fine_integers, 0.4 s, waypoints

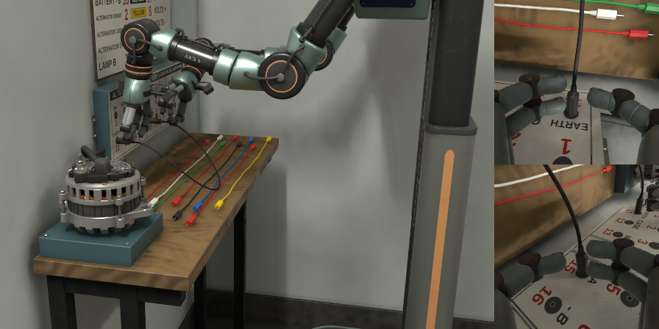R 589 -13 143, 20 75 -63, 3 63 77, 18, tips 0 -18 129, 12 17 130, -12 17 131. L 590 213 146, 15 -8 -99, -3 100 -8, 18, tips 0 18 129, 12 -17 130, -12 -17 131. Base. Camera 60 1459 501, 20 -93 -30, -98 -21 1
58926,-1328,14345,1746,26856,12642,1797,0,-1826,12902,1152,1661,13044,-1151,1700,13082,58969,21252,14624,-515,29883,-1176,1822,0,1826,12930,1152,-1675,13024,-1151,-1737,13080,0,0,0

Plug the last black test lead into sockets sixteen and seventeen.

54584,-9635,12237,8083,27330,9054,1818,0,-1818,12904,1151,1673,13037,-1152,1661,13071,54233,25659,14177,-7023,28898,-670,1807,0,1818,12932,1151,-1692,13025,-1152,-1716,13036,-17,-5,1
